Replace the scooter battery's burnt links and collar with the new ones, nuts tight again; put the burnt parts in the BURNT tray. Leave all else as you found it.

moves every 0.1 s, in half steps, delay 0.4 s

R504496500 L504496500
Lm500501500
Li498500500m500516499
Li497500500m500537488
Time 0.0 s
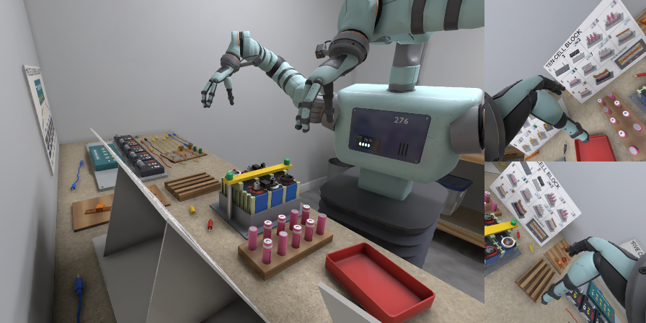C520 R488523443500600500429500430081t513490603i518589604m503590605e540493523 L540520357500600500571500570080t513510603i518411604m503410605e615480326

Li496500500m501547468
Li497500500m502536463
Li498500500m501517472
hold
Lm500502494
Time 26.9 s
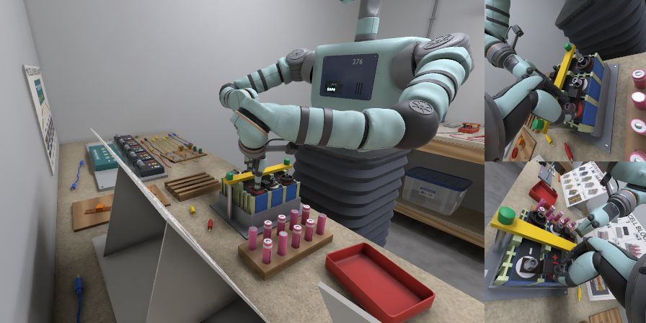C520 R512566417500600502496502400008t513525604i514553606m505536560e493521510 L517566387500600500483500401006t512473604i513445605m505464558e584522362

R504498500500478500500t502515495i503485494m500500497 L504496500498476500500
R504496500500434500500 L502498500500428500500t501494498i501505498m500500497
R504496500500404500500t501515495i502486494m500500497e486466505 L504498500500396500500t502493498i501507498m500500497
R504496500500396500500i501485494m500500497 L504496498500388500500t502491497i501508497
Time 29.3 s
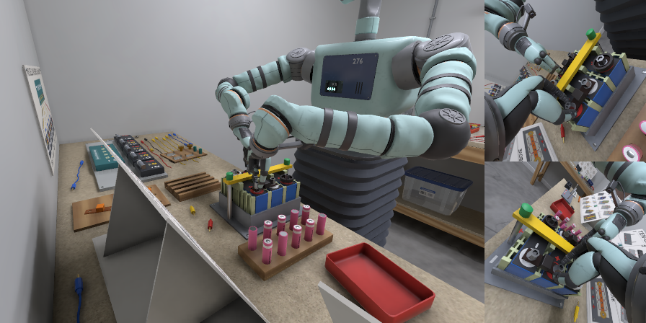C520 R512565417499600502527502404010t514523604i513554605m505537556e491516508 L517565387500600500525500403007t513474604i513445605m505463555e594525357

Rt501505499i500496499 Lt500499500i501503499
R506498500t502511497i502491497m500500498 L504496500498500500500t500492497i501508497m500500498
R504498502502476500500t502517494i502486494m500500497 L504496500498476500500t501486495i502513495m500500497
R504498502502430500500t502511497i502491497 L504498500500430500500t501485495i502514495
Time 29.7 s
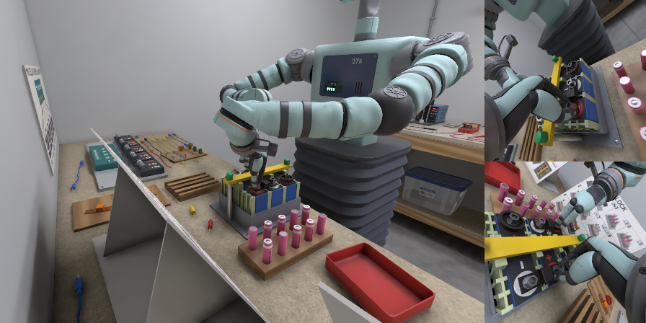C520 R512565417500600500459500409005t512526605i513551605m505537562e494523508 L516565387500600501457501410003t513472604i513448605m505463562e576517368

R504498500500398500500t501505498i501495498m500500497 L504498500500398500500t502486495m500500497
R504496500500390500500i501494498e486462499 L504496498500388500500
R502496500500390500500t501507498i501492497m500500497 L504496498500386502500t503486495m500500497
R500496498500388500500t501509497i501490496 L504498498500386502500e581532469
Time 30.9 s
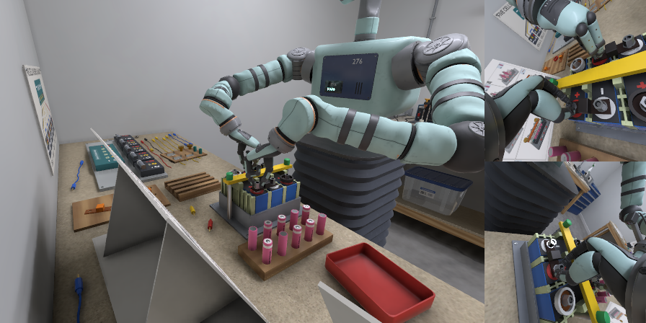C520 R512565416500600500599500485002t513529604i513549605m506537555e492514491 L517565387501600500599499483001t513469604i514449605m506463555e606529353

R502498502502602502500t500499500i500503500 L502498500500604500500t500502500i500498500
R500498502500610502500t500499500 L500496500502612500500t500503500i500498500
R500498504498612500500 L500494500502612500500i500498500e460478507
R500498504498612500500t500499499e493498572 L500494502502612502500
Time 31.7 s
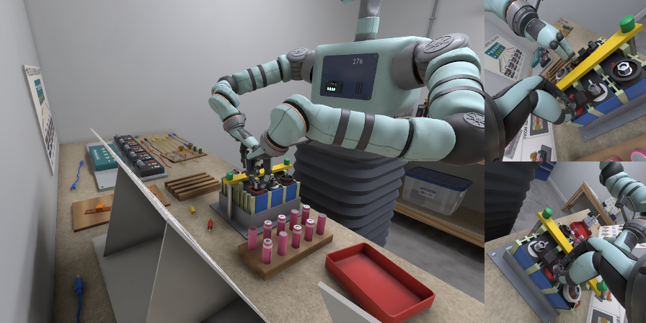C520 R512565416499600501564502423008t512525604i513553605m506537555e491514502 L517565387501600499564499423007t513474604i513444606m506463556e602526353

R500496500498586502500t500504500i500496500 L502496500498586500500t500496500i500505500
R502494500498542502500i500498499 L502494502498540500500i500503499
Rt501507498i501493498 Lt500493497i501509497m500500499
Rt502513496i502488496m500500498 Lt501488495i502513495m500500497
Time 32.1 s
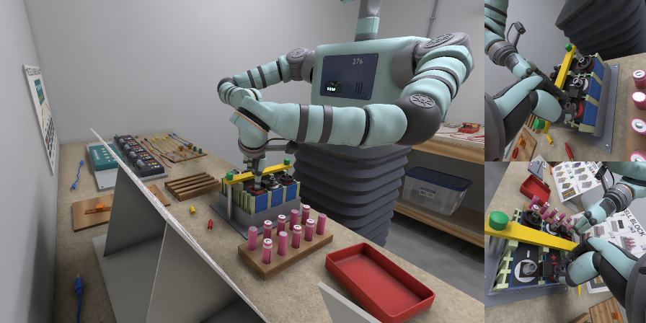C520 R512565417501600501485501401006t512525604i513553606m506536559e491516510 L516565387500600501483501402005t513473605i513446606m506463560e584520361

Rt502516494i503484494m500500497 Lt501486495i502514495
R504498500502474500500 L504498500498474500500i502514495m500500497
R504498502502428500500t502516495m500500497 L504498500498428500500m500500497
R506496500500398500500t502515495i502484494m500500497 L506496500500398500500t502486495i503515495
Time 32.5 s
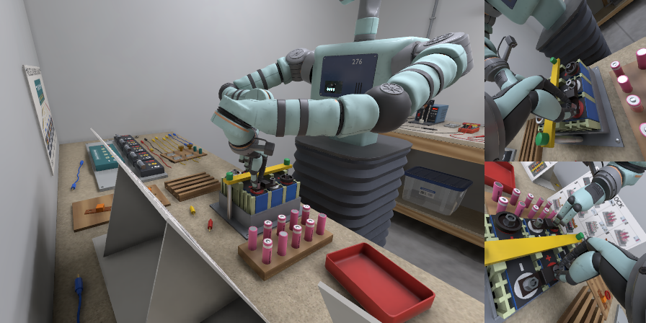C520 R512565416500600500457500410003t512527604i513550605m506536562e493521507 L516565387500600500455500410002t513470604i513449605m506463562e575515368

R504496500500390500500 L506496500500388502500t502485494m500500497
R502496500500390500500m500500497 L504496500500386502500
R500496500500388498500e504502456 L504498498502386502500m500500498
R502496500500386498500 L504498500502386502500t504486495i501515494m500500498e565516476
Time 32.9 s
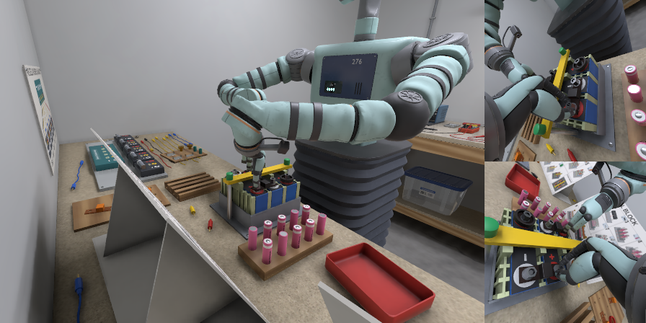C520 R512565417500600501492501400001t512529604i515549605m506536558e491518509 L516565387501600499490499401001t513470604i513450605m506463558e581518363

R504496500498386498500t503515495i501484493m500500498 L504498500500388502500
R504496500500388498500 L502498502500388502500m500500498e526522501
R504496502500388500500 L502496502500388502500
R504496502500414502500t501508497i501492497 L502496500500412502500t501493498i501508498
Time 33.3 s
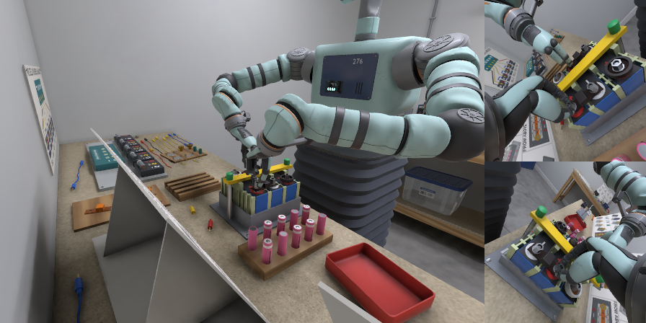C520 R512565416499600501570501428001t512529604i515549606m506536555e490512504 L517565387501600499569499428000t511469603i515449606m506463556e600524353

R502496500500462502500t499500500i501500500m500500501 L502496500500458502500t499499500i500499500m500500501
R502496502502518502500t498500500i501501501 L502496502500516500500t499500499i500498500
R502496502502572502500t498499500i501502500 L502498502498572500500t499501499i500498500
R502498502500602502500t499499500 L502498500500604500500t499502500i500498500e501470480
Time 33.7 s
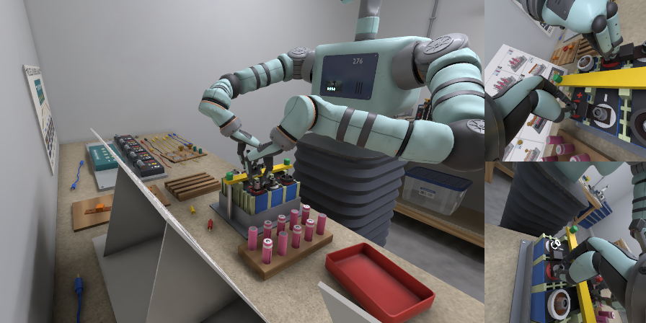C520 R512565416500600500600500503002t513528604i513549605m506536554e494512486 L517565387501600500600499502001t513470604i513449605m506463554e606529353

R500498504498610500500t500498499i500503499 L500496500500612500500t499503500i500498500
R500498504498612500500t500496500i499505500m500500503 L498496502500612500500t500503500i501497500
R500496504498614500500t501496499m500500505 L500494502502612500500
R502498504498612500500t501498500i499503500m500500505 L500494502502612500500t500502500i500499500m500500501
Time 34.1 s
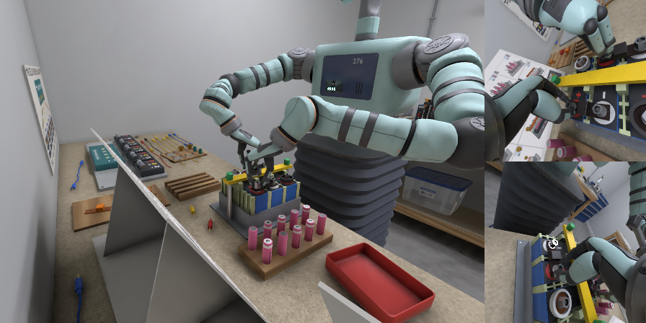C520 R512565416499600501597501476005t512526605i515551606m506536555e493512487 L517565387501600499597499477004t512471604i513446606m506463555e606527352

R504496502498610500500i499501500m499500505 L500496504502612502500t500502501i499501500m500501504
R504496500498610500500t500505501i499495500 L502496502502612500500t501498501i499506500m499501508
R502498500498612500500t500505500i499495500 L500496502500612500500
R502496500498588502500t500505500i500495500 L500496502498586500500t501495500i500507499
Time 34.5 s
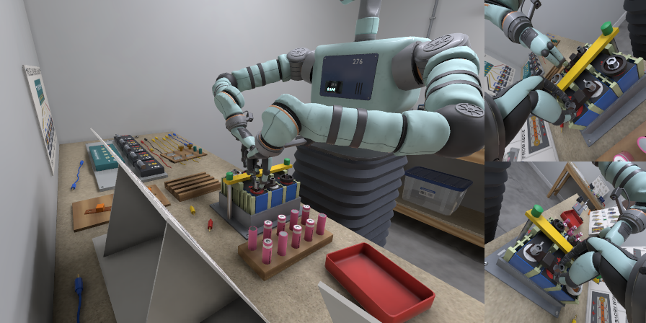C520 R512565417499600502545502411010t512523604i514555605m506536558e489511506 L517565387501600499546499411008t512474604i514443606m506463555e598522353

R502494500498540502500t501505500i501495500 L504496502498540500500t500499500i500503499
R504496500t501505499i501495499 Lt501496499i501507498m500499499
R506496500500502502500t501509497i501491497m500500498 Lt501490496i502511496m500500497
R504498500502476500500t501507497i501494497m500500497 L504498500498474500500t502484494i503516494
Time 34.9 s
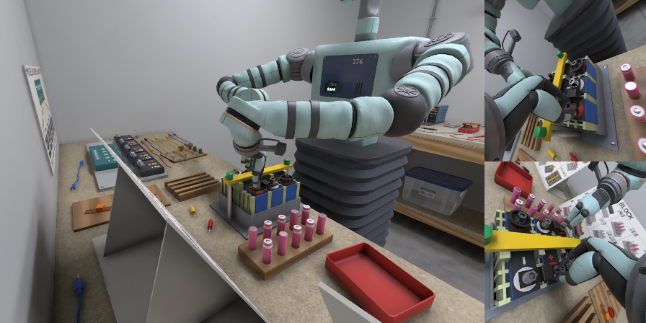C520 R512565416500600501466501406005t512526605i513552606m505536562e490515508 L516565387500600501465501406004t512473605i513447606m505464562e579516364

R504498500502428500500t501508497i501491497 L504498500498430500500m500500497
R504496500500398500500t501508498m500500497 L504496498500400500500m500500497
R504496500500392498500t501509498i502490497e490462502 L504496498500390500500
R502496500500394498500t501512497i502487496m500500497 L504496498500390502500m500500497
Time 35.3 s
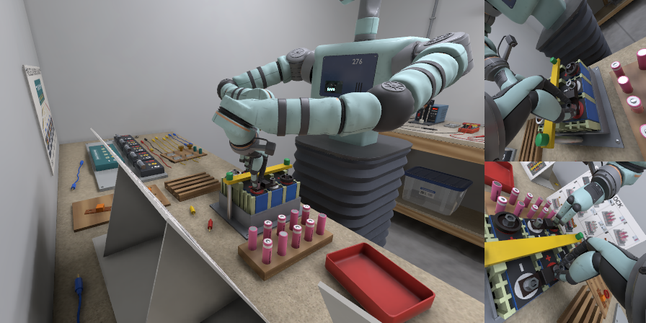C520 R512565417500600500459500409002t512528604i513550606m505536561e491517506 L516565388500600500458500409002t512471604i514450605m505463561e575515367

R502496500500390500500t501513496i502486495 L504496498500388502500t504486495
R502496500500388500500t501515495i502484494m500500497 L504498498502386502500e567516472
R504496500500386498500t501516494i503482493 L504498498502386502500m501500498
R504496500500386498500m500500498 L504496500500386502500e528518497
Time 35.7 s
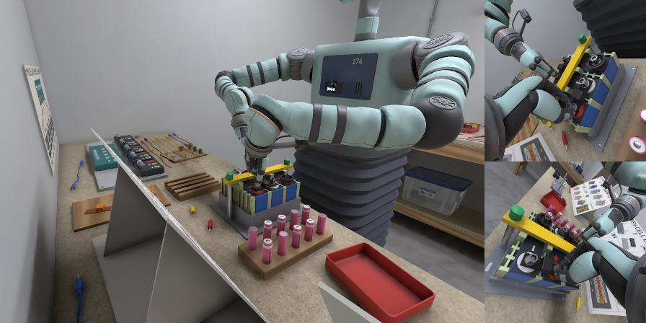C520 R512565417500600502531502405002t513529604i513550605m505537558e489509508 L516565387501600498531498405001t511470604i515450605m505463558e590520357

R504496500500388498500i503483493m500501498 L504496500500388502500
R504496500500410500500t501509497i502490497m500500499 L504496500500408504500t502493498i500509497m500500499
R504496500500456502500t500501500i500499500m500500501 L502496502500454504500t500499500i500501500m499500501
R504496502500510502500t500499500i500501500 L502496502500512502500t499501500i500499500
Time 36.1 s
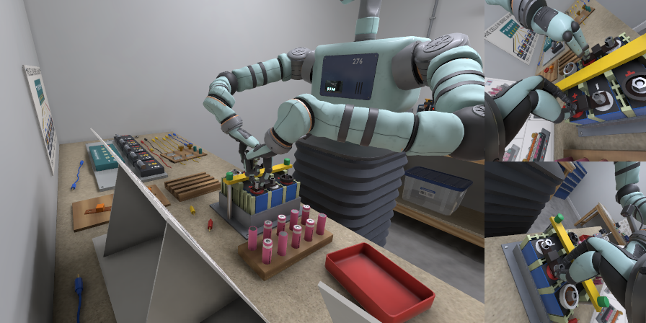C520 R512565416499600501592501462001t513529604i513549606m505537555e490510496 L517565387502600499592498461001t512470604i515450605m505463555e604523350

R502496502500566502500t499499500i500502500 L502498502500568498500t499501500i500498500
R502498502500600502500t499499500i499502500 L502498502500600498500t499502500i500498500
R500498504500612500500t499498500i499503500 L502496500500610502500t500503500i501498500e488478494
R500498504500614500500t500496499i499505499m500500502 L500494502500612502500i501498500
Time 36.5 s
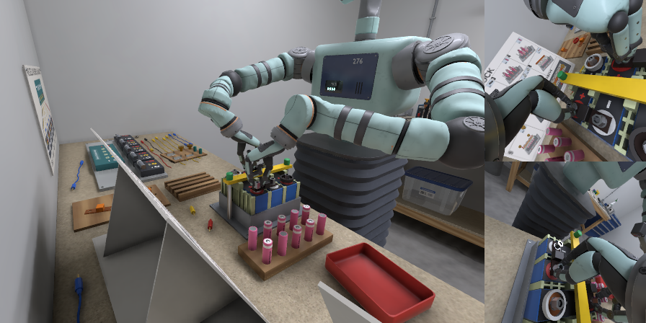C520 R512565416500600500599500510003t514528605i513550606m505537554e494509481 L517565387500600500600500510002t512471604i514449606m505463555e604527353

R502498504498612500500t501496499m500499504 L500494504502612500500i501499499
R502496504498610500500t500498500i500503500m500500504 L500496502502610500500t500501500i500500499m500500501
R504496504498606500500m500500504 L500496502502606500500t500502500i498500500m500500504
R504498502498604500500t500504500i500497500m500500504e504524512 L502496502500606500500t501497500i498502500m500500507
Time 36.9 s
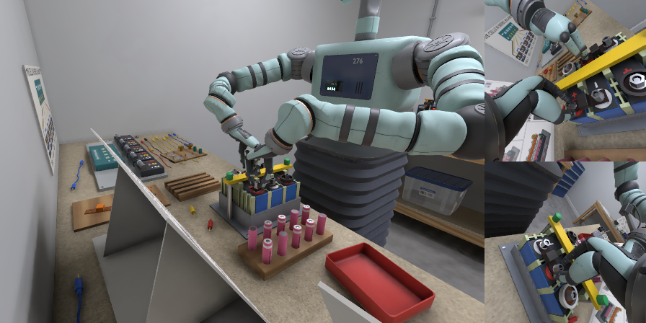C520 R512565416499600501580502440007t512525605i513552606m505537555e490511497 L517565387501600499580499440007t512473604i515445606m505463555e604522350

R504498500498606500500t500506500i500495500m500500503 L502496502500608500500i499506500
R502496498498596502500i500494500 L500496502500596500500i499505500
R502494500498554502500t501504500i501495500 L502494502498552500500t500497500i500504500
Rt500501499i500498499 L506496502t500499500i500502499
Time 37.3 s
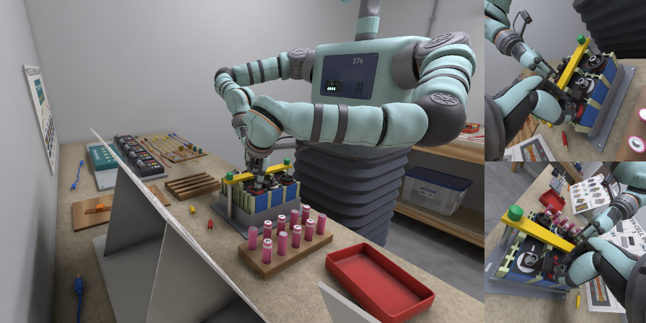C520 R512565417499600502510502401011t513523605i513556606m505536560e488507508 L517565387500600500509500400008t512475604i514444605m505464558e590519356

R504496500500502502500t501506498i501495498m500500499 L506498500498502500500t501494498i501508497m500500499
R504496500500488500500t502511496i502489496m500500497 L504498500498488500500t502487495i502513495m500500497
R504498500502444500500t502515495i503485495 L504498500498444500500t502485495i502514495
R504498502502406500500m500500497 L504496500500406500500i502514495m500500497
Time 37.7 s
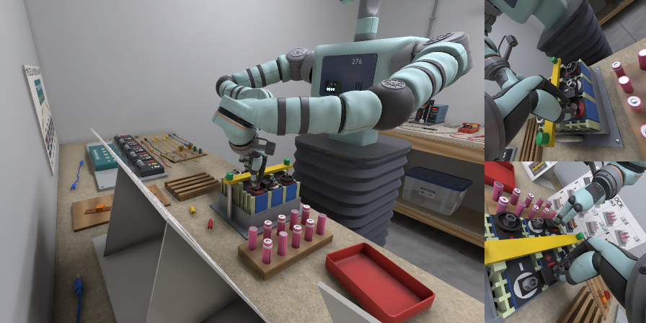C520 R512565417500600500457500410004t512527605i513551606m505536562e490514505 L516565388500600500456500410003t513472604i513448606m505463562e575514367

R504496500500396498500i502486494m500500497 L504496498500394502500t502486495m500500497
R502496498500396498500i502485494 L504496498500394502500
R500496498500394500500m500500497 L504498498502392502500m500500497
R502496500498390500500t502514495 L504498498502388502500
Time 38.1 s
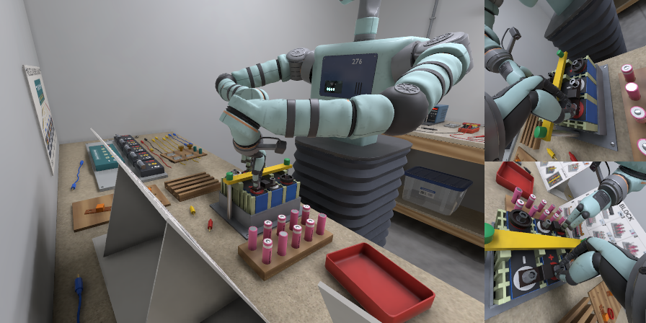C520 R512565417500600502484501401001t513529604i514550605m505537560e489512507 L516565388500600499483499401001t512471604i513450605m505463560e579515363

R504496500498386498500 L504496500500386502500
R504496500500386498500i500486494m500500498 L504498500500388502500m500500498e536508489
R504496500500386500500 L504498500502388502500
R504496500500394500500t502510497i500489496 L502496500500394502500t501491497i502512496
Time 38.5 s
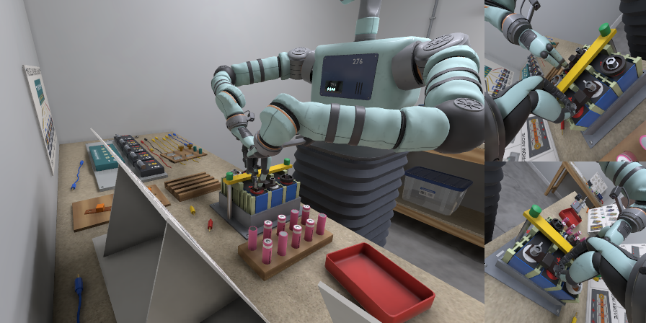C520 R512565416499600501560502420001t513529604i516550605m505537556e488505505 L517565387501600499561499421001t512470604i513449605m505463557e597520352

R504496500502436500500t500504499i501496499m500500501 L502496500500434502500t500497499i500504499m500500501
R504496500502488502500t499500500i501500500 L502496500500488502500t499500500i500499500
R502496502502546502500t498499500i501501500 L502498502498546500500t500501500i500498500
R502496502500590502500t498499500i501502500 L502498502498592500500t500501500i500498500
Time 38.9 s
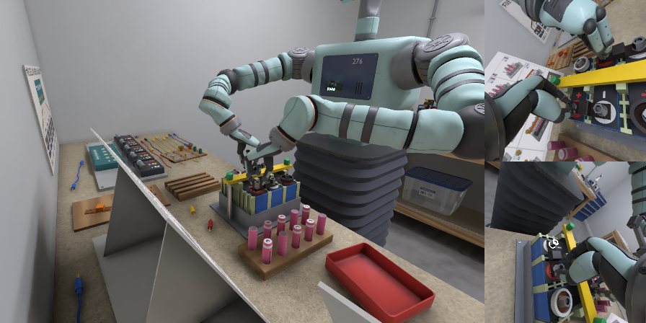C520 R512565416500600500600500494001t513529604i514549605m505537554e492508488 L517565387501600500600499494001t513469603i513449605m505463555e605522349

R502498504500608502500t499498499i501503500 L502496502500610500500t500502500i500498500e496474490
R500498504500612502500i501503500 L500494500502612500500t500503500i500498500
R500498504498614500500 L498494502502612500500t500502500
R502498504496612500500t500499500 L500496502502612502500
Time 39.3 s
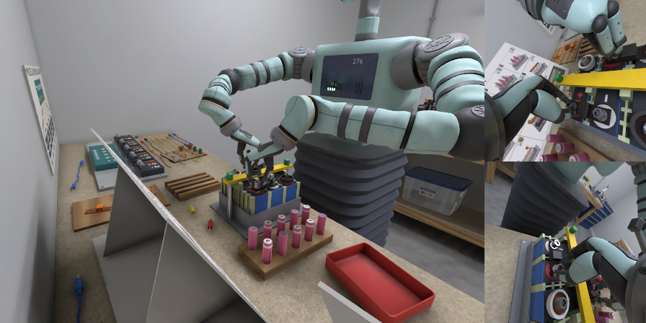C520 R512565416500600501599500487004t513527604i515551605m505537555e493508485 L517565387501600499599499487003t513471604i513447605m505463556e605523350

R504498504498604500500i499501500m500500503e495486534 L502496504502606502500t500501500m500500501
R506496502498598500500t501499501i497502500m500500507e505528522 L502496504502600500500t500501501i500501500m500500507
R504496500498602500500t501503501i497498500 L500496502500602500500t500497501i500505500
R500496500498608500500 L500496502498606500500m500500505
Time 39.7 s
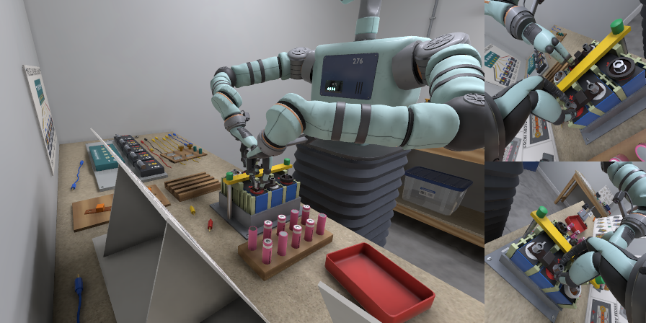C520 R512565416499600502555502416007t512525603i516554605m505537555e488506503 L517565387501600499555499417007t513474604i513445605m505463556e600518350

R500494500498578502500t500505500i499496500 L500496500498578500500t500495500i500506500
R502496500498532502500t500505500i500496500 L502496500498534500500t500497499i500503499
R504498498500508502500t501500500i500495500 Lt501492497i502509497m500500498
Rt501505499i501497499 Lt501486494i502514494m500500497
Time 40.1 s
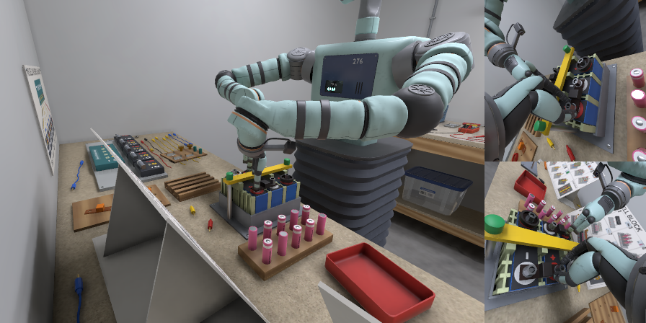C520 R512565416500600501480501402007t513526604i513554605m505536562e489509508 L516565387500600501479501402005t513473605i513447606m505463562e583516360

Rt501511496i501492497m500500498 Lt502484494i503515494
Rt502518493i502488494m500500497 Li503515494m500500497
Ri502488495
R502496500500484500500t502518494i502487495m500500497 L504496500500484500500m500500497
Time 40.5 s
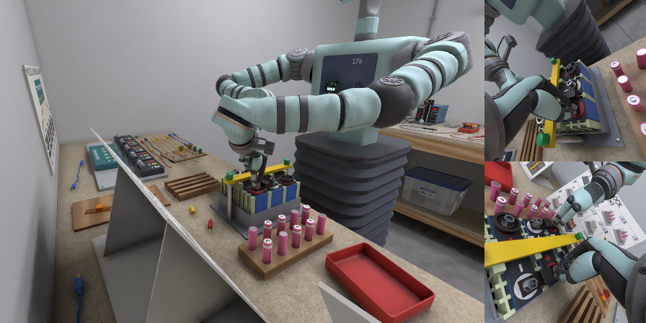C520 R512565416500600500456500410004t512527605i513550606m505537562e490513504 L516565388500600500455500411002t513471604i513449605m505463561e575513367

R504498500502442500500 L506496500500442500500
R504500502502406500500m500500497 L506496500500406500500
R502498500500394498500t501516494 L506496498500394500500m500500498
R502496500500396498500e494472488 L504496498500394500500
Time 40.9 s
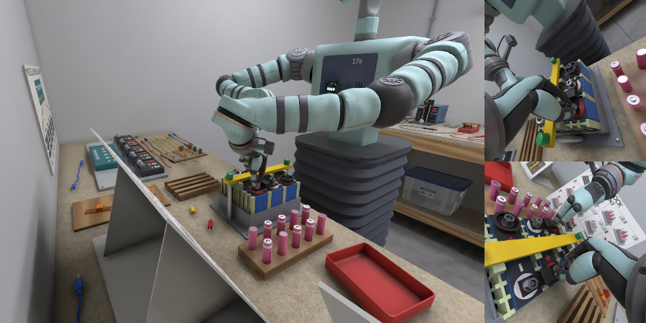C520 R512565417500600500457500410001t513529604i513549604m505537560e490513504 L516565388500600500457500410001t513470604i515450605m505463558e575513367

R500496500498394498500i503485494m500500498 L504496500500392502500
R500498498500388498500 L504498500500388502500t505485494m500500498
R502498498500386498500 L504498500502388502500
R504498500500386498500t501514495i502484494m500500498 L504496500502388502500e534504489
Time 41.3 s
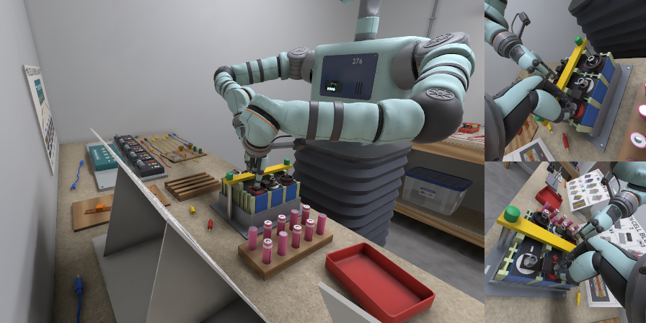C520 R512565417499600502524502403001t513530604i513550605m505537557e488505508 L516565387501600499524499403000t511469604i515449605m505463556e589517356

R504496500500388500500 L504496502500388502500t505486495m500499499
R504496500500396500500t501511497i501488496 L502496502500394504500t504489496i501512496
R504498502500436500500t500504499i501496499m500500501 L502496502500436504500t501496499i500504499m501500500
R502498502500488502500t499500500i501501500 L502496502500486502500t499500500i500499500m500501501
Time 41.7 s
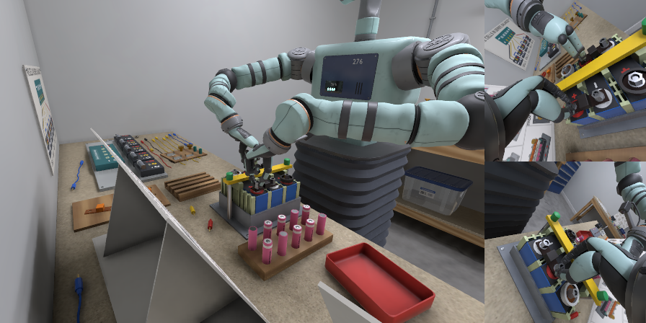C520 R512565416500600501589501454001t513530604i514551605m505537555e489508498 L517565387501600499588498453000t512469604i515449605m505463554e603517348

R500498502502546502500t499500499i501502500 L500498504498544500500t499501500i500498500
R500498502502590502500t500499499i501503500 L500498502498592498500t499501500i500498500
R500498504500608502500t500499499i500503500 L502496500500610498500t499502500i500498500e496474490
R500498504498614502500t500498500i500504500 L500494500502612500500t499503500i500498500
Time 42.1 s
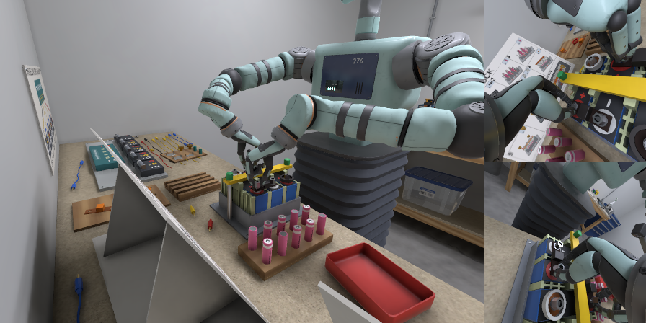C520 R512565416500600500599500512002t513528605i513550605m506537554e494508481 L517565387500600500599500511002t513470604i515449605m506462553e603521350

R500498504498614500500t500498500i500502500e483472571 L500496502502610502500
R502496502498612500500 L500496504502612502500
R504496502498604500500t500497500i499500500m500500503e495486534 L502496504502608500500t501502500m500500502
R506496502498598500500t500500501i498501500m500499508e507536524 L502494502500600500500t501499500i498500500m500500509
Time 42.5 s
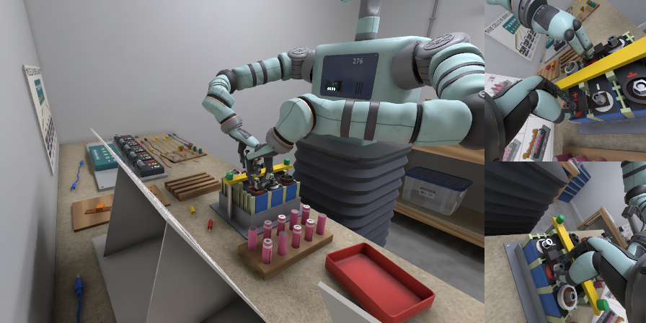C520 R512565416499600502585502447006t512527604i514554605m506537555e490509495 L517565387502600499585498447005t512472604i515445606m505463554e604517348

R502498502498602500500t501504500i499497500 L500496502500602500500t501495500i498504500m500500508
R500498500498608502500t500505500 L500498502498608500500t501496500
R500494500496578502500t500505500i500496500 L502496502498576500500t501496500i500506500
Rt500499500i500496500 L504496502498530498500t500499500i500503499
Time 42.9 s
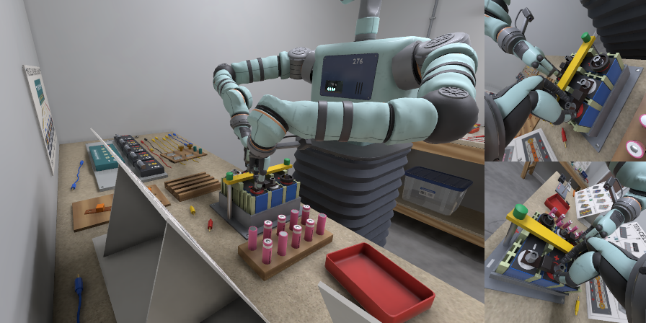C520 R512565417499600502519502402009t512525604i514555605m506537556e487503507 L517565387500600500518500402008t512474604i515444606m505463555e592516354

Rt500499500i500496500 Lt500493498i501508497m500500499
Rt500503499i500499500 Lt501487495i502513495m500500497
R504498500502468500500t501509498i501494498m500500498 L504498500498468500500t502484494i503515495
R504500502502420500500t502514496i502490496m500500497 L504498500498420500500m500500497
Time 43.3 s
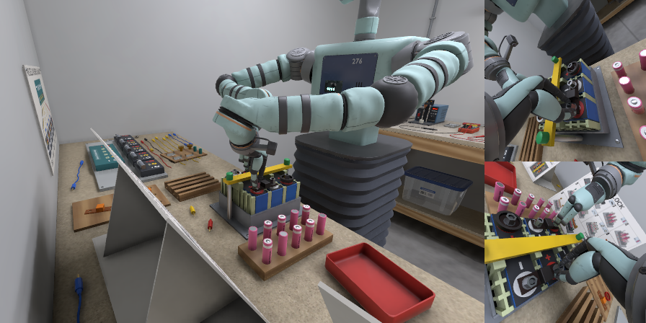C520 R511565417500600500457500410004t513528605i513552605m506536563e490513505 L516565387500600501457501410003t513471605i513448606m505463562e576512366

R504498502502396500500t502514496i502489496 L504496500500396502500m500500497
R502496500500396500500t501514495i502487495m500500497 L504496498500394502500t503485494i501514494
R502496498500396498500t501514495i503484494m500500497e497484478 L504496498500394502500m500500497
R500496498500392498500 L504498498500390502500
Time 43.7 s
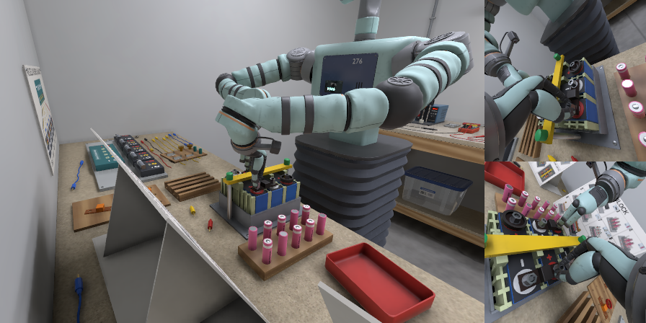C520 R512565417500600501474501403002t513529604i513551605m506536562e490512506 L516565387500600499473499404001t512470604i514450605m505463560e577512365

R502496498498388498500m500500497 L504498500502388502500
R504496500500386498500 L504496500502388502500t502486495m500500498
R504496500500386498500 L504496500502388502500
R504496500500388498500m500500498 L502496502500386502500
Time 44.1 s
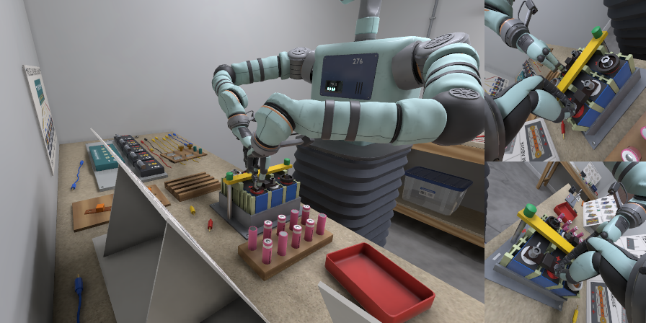C520 R511565417499600502552502414001t513530604i514551605m506536558e488504506 L517565387501600498552498415001t513469604i513449605m505463556e595516352

R504494502500414500500t501507498i500492498m500500499 L502496502500412502500t500493498i501508498
R504496502500460502500t500501500i500501500m500500501 L502496500500460504500t500499500i500499500m500500501
R504496502500518502500t500499500 L502496502498518502500t500500499
R502496504502572502500t500499500i501502500m500500501 L502498502498572498500t500501499i500498500
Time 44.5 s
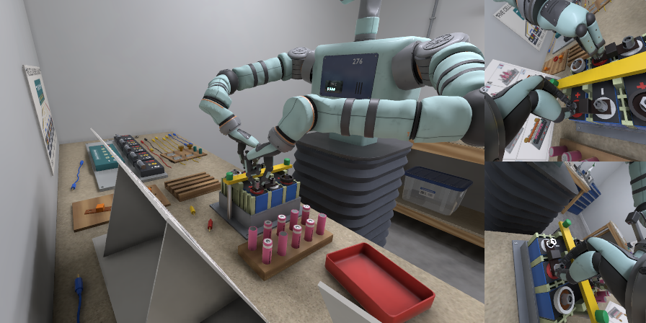C520 R512565416500600500599500484001t513530604i515551605m506536556e491508490 L517565387502600500599498483000t513469604i513449605m506463554e604515347

R500498504500602502500t500499499i500502500e475498583 L500498502500602498500t500502500i500498500e504474488
R500498504500612502500t500498499i500503500 L500496500502612500500t500503500i500498500
R500498504498612500500t500497500i500503500 L500494500502612502500i500498500
R500498502498610500500 L498494502502608502500
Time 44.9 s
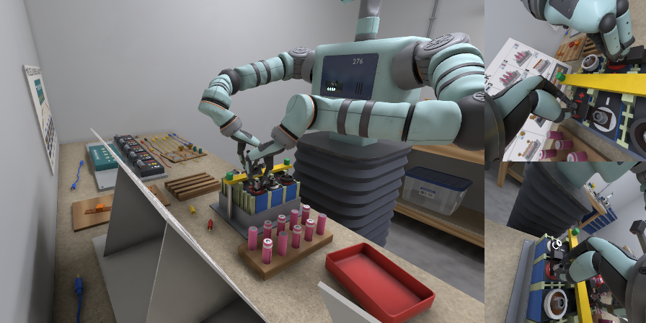C520 R512565416500600500600500496004t513528605i514552605m506536556e493508483 L517565387501600500600499496003t513470604i513447605m506463555e603517348

R502498504498606500500t500497500i499500500m500500502 L500496504502606502500t500501500
R506496504498600500500i499500500m500500504e499506530 L500494504502602502500t500502501i500501500m500500502
R506496502498598500500t500504500i498498500m500500506e509546518 L502496502500600500500t499500501i500503500m500500507
R500496500498604500500i499496500 L500496502498604500500t499497501i500505500
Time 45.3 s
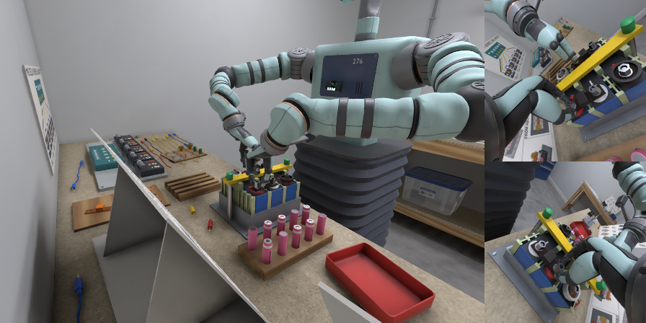C520 R511565416499600502564502423007t512526604i515555605m506536556e488506501 L517565387501600499564498424007t513473604i513444605m506463555e601513348

R500496500496600500500i499495500 L500496502498598500500t500496500i500505500
R500496500496560502500t500504500i500495500 L502498502498558498500t500496500i500506500
R502496500t500502499i500498499 L504496502t500498499i500503499
Rt501508497i501493497m500500498 L506496500498502500500t501492497i502508497m500500499
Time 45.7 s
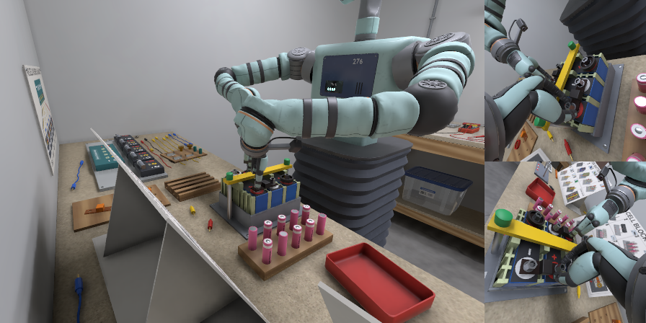C520 R512565417500600502492502400007t512525604i513555605m506536561e488507508 L517565387500600500491500400007t513474604i513445605m506463559e586513357

R504498500502490502500t501514495i502487495m500500497 L504498498500490500500t501486495i502513495m500500497
R504498500502450500500t502516494i503486494 L504498500500448500500t502484494i503514494
R504498500502408498500m500500497 L504496500498408500500i502515494m500500497
R504496500500394500500t502514495m500500497 L504496498498396500500i502514495m500500497
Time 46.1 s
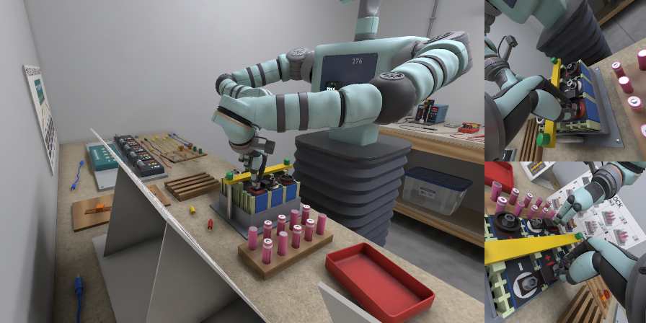C520 R511565417500600500457500410003t512528605i513551605m506536562e490512505 L516564388500600500456500410003t513472605i513449606m506463562e575511367

R502496500498396500500 L504496498500394502500
R500496500500398498500i501486495m500500497e501496472 L504496498500394502500m500500497
R502496500500394500500 L504496498502394502500
R504496500500390498500 L504496500500392502500
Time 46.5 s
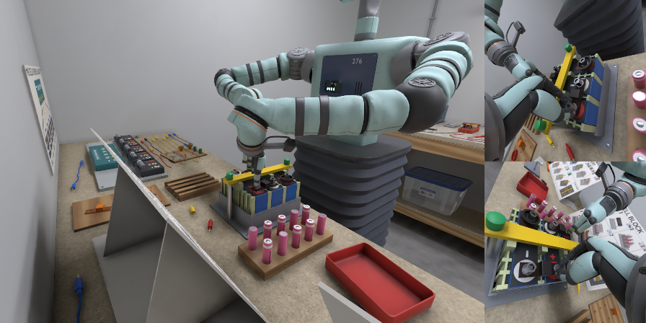C520 R512565417500600502503502400001t512530604i514550605m506536559e488508508 L516565387501600499502499400001t512470604i513450605m506463559e583513359

R504496500500392498500m500500498 L504498500500392502500m500500498
R506496502500390498500 L504498500500392502500
R506496502500390500500t501512496i502486495 L504496502500390502500t502488496i502514495
R504496502500424500500t501505498i501494498 L502496500500422504500t501495498i501507498
